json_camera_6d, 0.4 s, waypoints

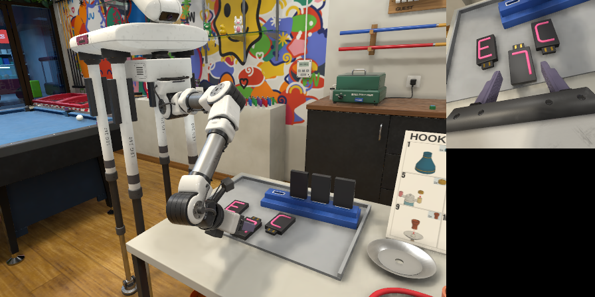R 40 202 768, 53 33 78, 79 14 -60, 72. Base. Camera 477, -4 -95 -30
{"arm": {"position": [0.040, 0.202, 0.768], "rotation": [0.312, -0.931, 0.188, 0.790, 0.144, -0.596], "gripper": 0.072}, "base": [0.000, 0.000, 0.000]}

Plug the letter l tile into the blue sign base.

{"arm": {"position": [0.043, 0.228, 0.778], "rotation": [0.313, -0.932, 0.181, 0.790, 0.150, -0.594], "gripper": 0.072}, "base": [0.000, 0.000, 0.000]}
